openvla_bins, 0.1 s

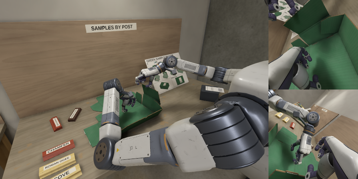R 44 -18 801, -42 82 39, -86 -22 -47, 29, tips 17 16 107, 16 77 108, 6 44 74, -10 41 66, -21 39 59. L -30 123 819, 3 90 44, -60 37 -71, 28, tips 16 -17 107, 16 -76 108, 6 -44 73, -10 -41 65, -21 -39 59. Base. Camera 508, -5 -90 -43

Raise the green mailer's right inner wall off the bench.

128 138 129 129 130 117 75 128 128 128 128 128 128 128 128 128 128 128 128 128 128 128 119 123 115 130 115 121 75 128 128 128 128 128 128 128 128 128 128 128 128 128 128 128 128 128 128
